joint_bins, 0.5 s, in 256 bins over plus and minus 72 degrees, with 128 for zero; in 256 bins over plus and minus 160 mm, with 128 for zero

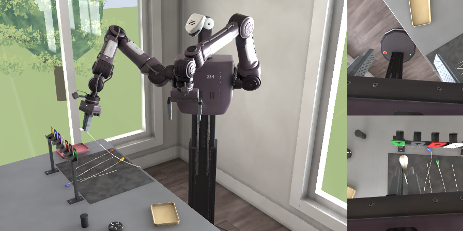R joints 27 132 -39 124 -53 10 151, 345 -531 333, 26 -22 -94, -66 -75 -1, 7. L joints 159 -10 -138 92 -16 65 -152, 439 -67 445, 0 0 -100, 0 -100 0, 110. Torso joints 869. Camera 1940 54 1049, -92 -10 -37, -11 99 0

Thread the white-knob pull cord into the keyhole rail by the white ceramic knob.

142 128 153 134 117 130 122 16 128 128 128 128 128 128 128 255 127
